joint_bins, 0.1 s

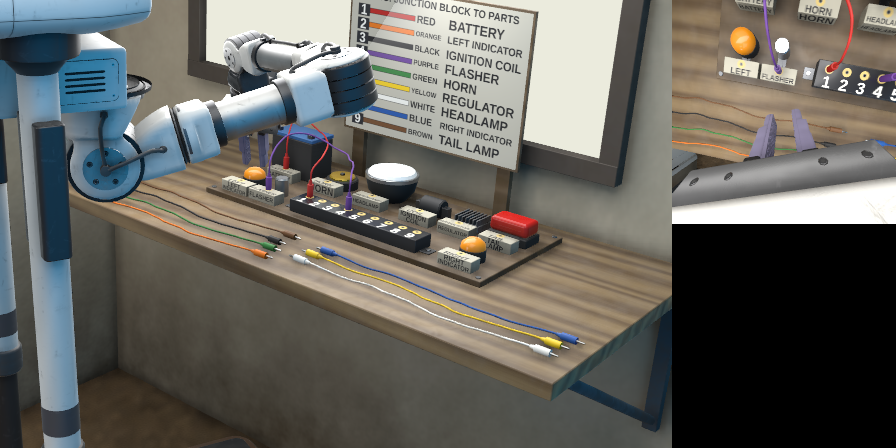R joints 18 106 -91 112 92 -73 52, 643 331 122, 20 20 -96, 69 -72 0, 23. Torso joints 628. Base. Camera -218 -1372 727, 49 80 -36, 86 -51 5

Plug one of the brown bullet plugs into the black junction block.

128 128 130 124 137 120 113 54 128 128 128 128
